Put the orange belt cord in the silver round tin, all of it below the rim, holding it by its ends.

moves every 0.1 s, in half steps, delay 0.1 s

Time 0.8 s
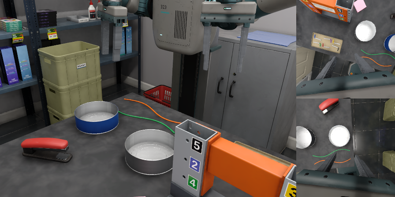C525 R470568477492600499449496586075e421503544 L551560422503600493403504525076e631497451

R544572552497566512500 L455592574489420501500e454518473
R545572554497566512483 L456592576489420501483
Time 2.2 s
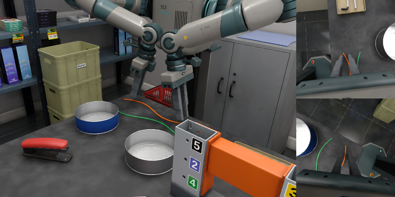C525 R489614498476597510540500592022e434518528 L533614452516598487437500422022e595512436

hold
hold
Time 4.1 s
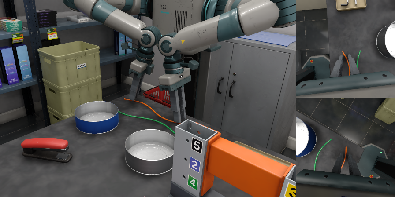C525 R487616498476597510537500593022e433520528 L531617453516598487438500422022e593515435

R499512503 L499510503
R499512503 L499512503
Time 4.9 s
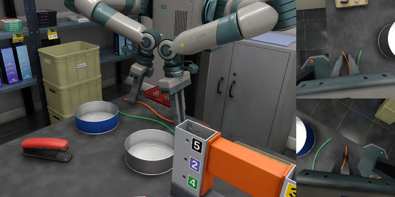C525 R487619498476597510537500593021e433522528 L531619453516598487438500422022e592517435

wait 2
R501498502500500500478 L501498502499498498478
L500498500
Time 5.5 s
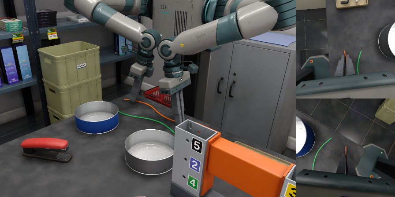C525 R487619498476597510537500593004e433522528 L532619453517598487438500421004e592517435

hold
hold
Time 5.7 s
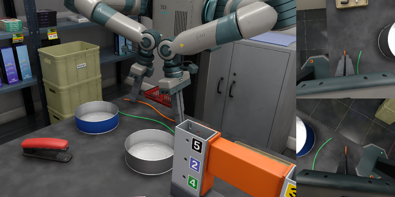C525 R487619498476597510537500593004e433522528 L532619453517598487439500421004e592517435

hold
hold
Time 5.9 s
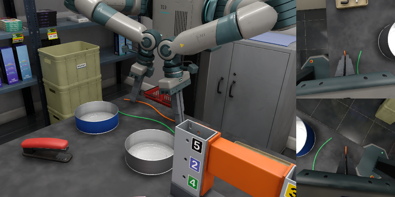C525 R487619498476597509537501593004e433521528 L532619453517598487439500421004e592517435

hold
R499484503 L501484502
R499466503 L499464503
R499436503 L499434503
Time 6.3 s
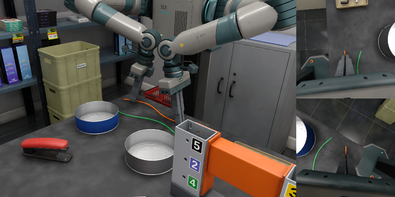C525 R487619498476597509537500593004e433521528 L532619453517598487439500421004e592517435

R499412498500502500500 L497412499
R494402483499506498500 L490408483502502504500
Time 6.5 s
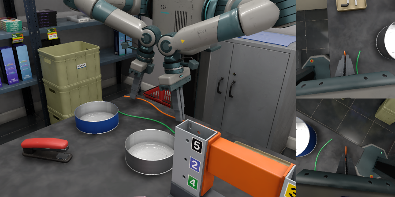C525 R487614498476597509537501593004e433518529 L531614453517598487439500421004e593514435

R487406462498512496500 L479418464505504506500e523466511
R478426433495520494500 L463446435511508510500e520486506
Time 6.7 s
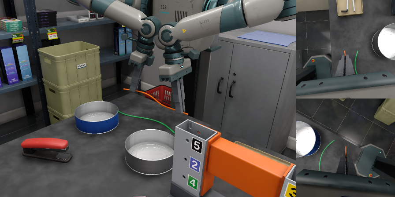C525 R487605497476597509538501592004e432513530 L531606452516598487438500421004e596510436

R471444410491526491500 L450470411515512513500e513504500
R465460393490532489500 L442490395517514517500
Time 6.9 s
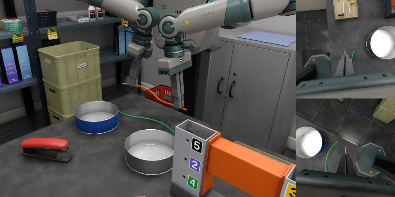C525 R485598492478597510543501590004e432509532 L528600447513599490437500423004e598508437

R462466385490534489500 L439498387517516518500
R461466384489534490500 L436500386516516519500
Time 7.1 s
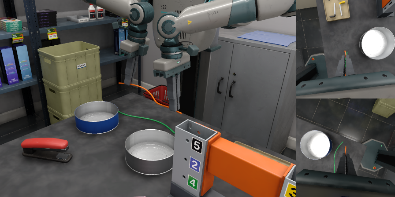C525 R482594483483598509552501586004e432509532 L523599438509600496433502425004e599510437

R463466383486534489500 L436500386516516519500
R461468384486534489500 L436500386516516519500e451536490
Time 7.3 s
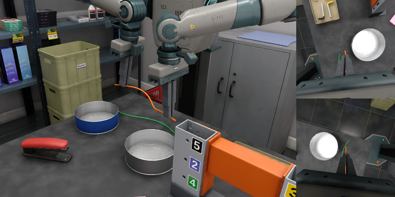C525 R479591472487599509561501579004e433510530 L517599427503600501430503429004e598513436

R461468384486534489500 L436500386516516521500e436538490
R464470389489534490500 L441502393516514519500e423540492
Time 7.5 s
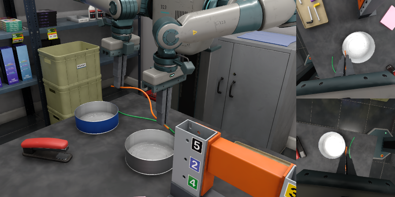C525 R475588461492599506569501572004e435511529 L512599417497600507426503433004e594516435

R468472398489530492500 L446502404513512518500
R474478421491524495500 L459502426509510514500
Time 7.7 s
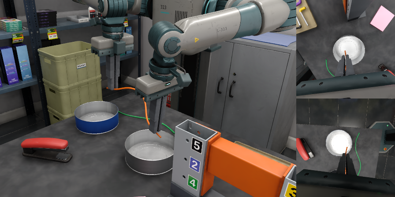C525 R472585451496600504576500565004e439513526 L506599406492599513423502436004e588519434

R482484447492516497500 L470500450506508508500
R490490474 L485498476502504504500
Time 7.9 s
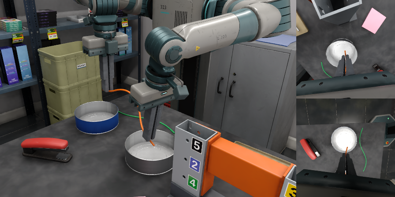C525 R469583442499600502581499558004e444514523 L502599398488598518421501439004e581523434

hold
hold
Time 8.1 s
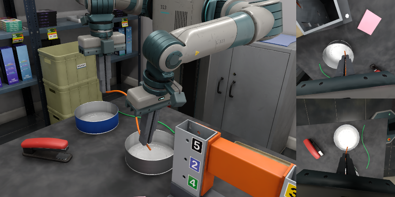C525 R468583439500600501583500555004e446515522 L500600395486597519420501441004e577525434

hold
L499498503
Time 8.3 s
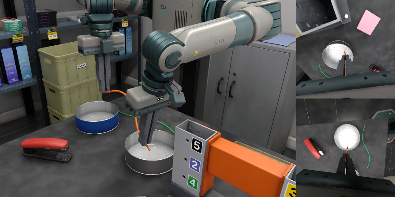C525 R468582439500600500583500555004e446515522 L500599395486597519420500441004e577525434

hold
hold
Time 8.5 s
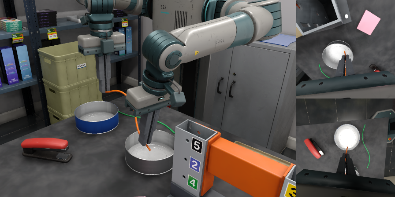C525 R468582438500600500583500555004e446515521 L500600395486597519420500441004e577525434

R500502504 L499506503
R499508503 L499516503
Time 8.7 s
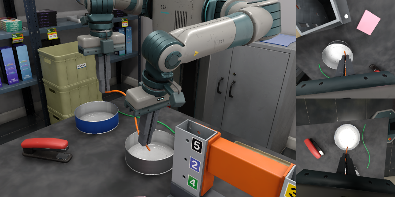C525 R468583438500600500583500555004e446515521 L500600395486597519420500441004e577525434

R497516504 L499534503
R496522502 L496546502
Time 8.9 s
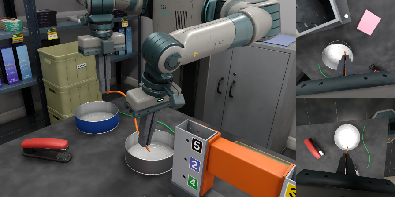C525 R468583439500600500583500555004e446515521 L500601395486597519420500441004e577525434

R499526503 L499556503
R500526504 L499556503
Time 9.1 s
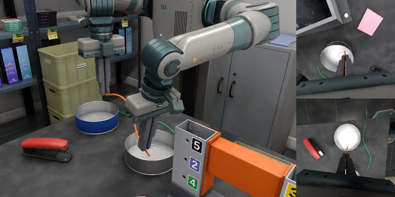C525 R468585438500600500583500555004e446516521 L500605395486597519420500441004e576528434

R500522504 L502546504e487528500
R500516504 L501532502500500500510e488520503
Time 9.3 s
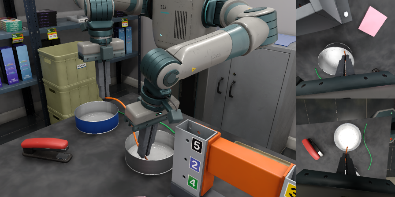C525 R468588438500600500583500555004e445518521 L500610395487597519420501441004e576531434

L500516504500500500508e487512501
Le490508502
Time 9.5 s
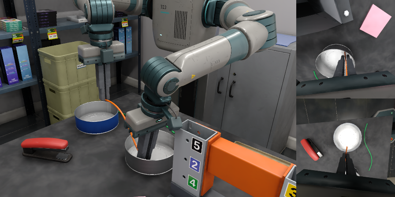C525 R468590438500600500583500555004e445519521 L500614395486597519420500441014e575532434

L499492503
L501484502
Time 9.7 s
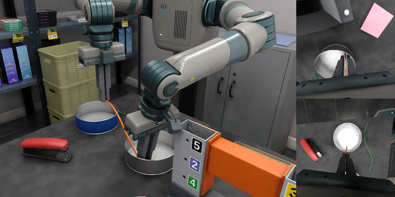C525 R468590438500600500583500555004e445519521 L499615395486597519420501441012e575533434

R502496499 L503476501495500498500
R504496498 L504474500488500493500
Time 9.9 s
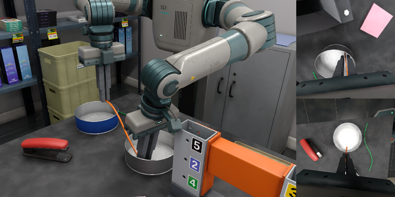C525 R468590438500600500583500555004e445519521 L499614395486597519420500441012e575532434

R508498494 L508476498480500485500
R509498491 L507478497474500481500
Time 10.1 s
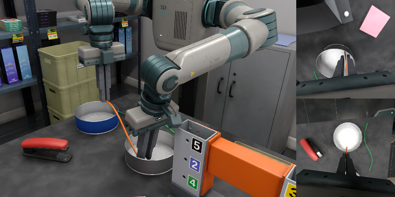C525 R468590438500600500583500555004e446519521 L500612395488598516420500441012e576530434

R509498491 L508484498475500481500
R507498492 L505486497480500485500
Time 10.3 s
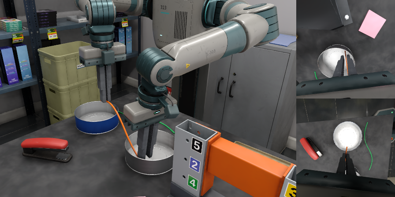C525 R469590437500600500583500555004e447519520 L501610394493599509420500440012e576527434

L506492499487500491500
L503494501
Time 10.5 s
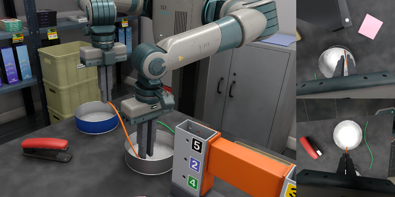C525 R470590436500600500583500555004e449520519 L501609394499600502420500441012e575524434

hold
R500498504 L499496503500500500488
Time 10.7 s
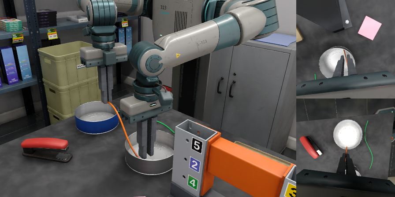C525 R470590435500600500583500555004e450520519 L502609393500600499420500441012e575523434

hold
hold
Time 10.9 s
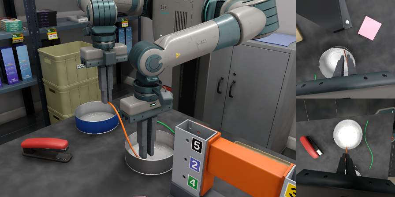C525 R470590435500600500583500555004e450520519 L502609393500600499420500441010e575523434

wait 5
R500498504
hold
hold
L503504501500494500500
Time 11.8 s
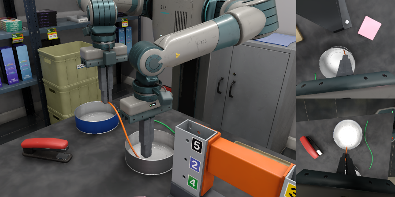C525 R470590436500600500583500555004e449520519 L501609393500600499420500441000e575523434

R500498504 L506510499500488500500
L510522498500484500500e493512499
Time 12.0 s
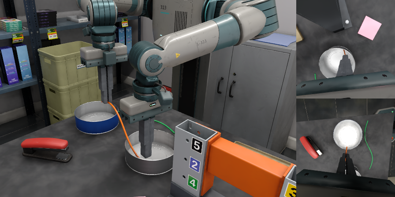C525 R470590436500600500583500555004e449520519 L501609393500600499420500440000e575524434

L510530498500484500500
L506534499500488500500
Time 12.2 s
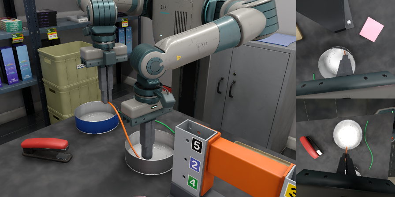C525 R470590436500600500583500555004e449520519 L502611393500600500423500436000e575524434

R500498504 L503530501
R503498507499506498500 L501520502
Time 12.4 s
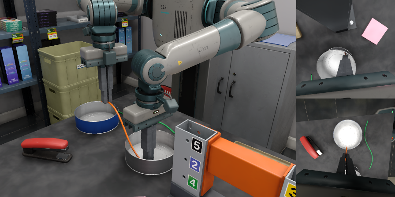C525 R470590436500600500583500555004e449520519 L503614392500600500426500433000e575526434

R512498512498514496500 L499512503
R528498522496532491500 L499504503500498500500
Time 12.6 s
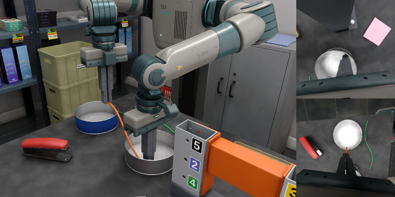C525 R470590436500600500584500554004e449520519 L503617392500600500427500432000e575527434

R543500531496548486500 L497500504501496502500
R554500536496562482500 L497498504502494504500
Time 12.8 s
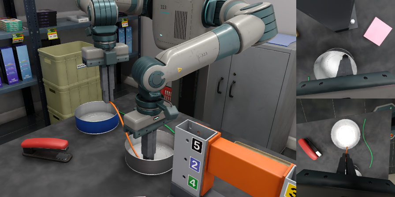C525 R472590437501600499588499548004e447519520 L503618392500600500427500432000e574527434

R562502537497570479500e459494526 L496498502502494504500
R566502533498576477500e465494521 L498498501502494504500
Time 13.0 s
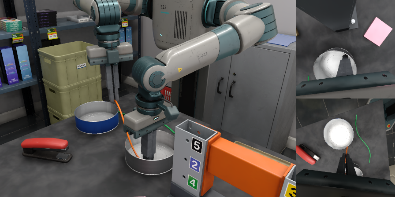C525 R476591440506600497595495531004e443519522 L503618392499600500428500431000e575528434

R568504528501578473500 L498498501504494503500
R567504522503578472500 L499498503504494503500
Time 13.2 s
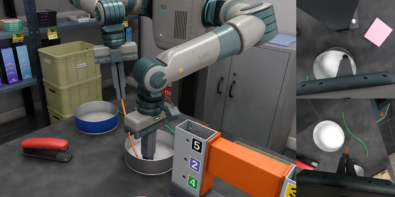C525 R482591443511599493599489508004e439517525 L503618392498600501429500429000e575528434

R567504515504576471500 L497498504502494504500
R565504507506576471500 L496498502502494504500
